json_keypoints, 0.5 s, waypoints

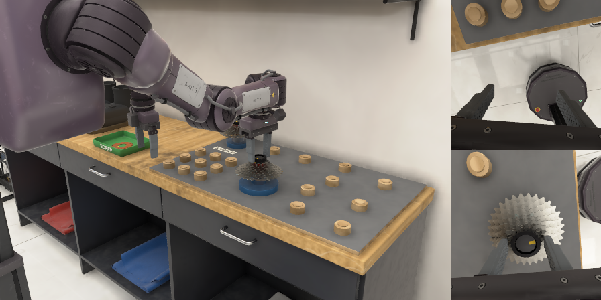R 643 -103 896, 0 0 -100, -98 18 0, 53. L 445 161 919, 0 0 -100, -33 -94 0, 93. Base. Camera -314 -757 1355, 72 59 -36, 63 -78 -2
{"right": {"points": [642.7, -102.7, 1016.0, 678.7, -109.6, 896.0, 606.9, -96.4, 896.0]}, "left": {"points": [445.2, 161.3, 1038.8, 426.5, 107.8, 918.8, 463.7, 214.8, 918.8]}, "base": [0.0, 0.0, 0.000]}

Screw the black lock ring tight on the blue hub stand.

{"right": {"points": [643.4, -104.2, 1016.0, 667.9, -76.4, 896.1, 618.7, -130.4, 895.8]}, "left": {"points": [445.0, 161.4, 1038.9, 426.3, 108.0, 918.9, 463.5, 215.0, 918.9]}, "base": [0.2, 0.0, 0.000]}
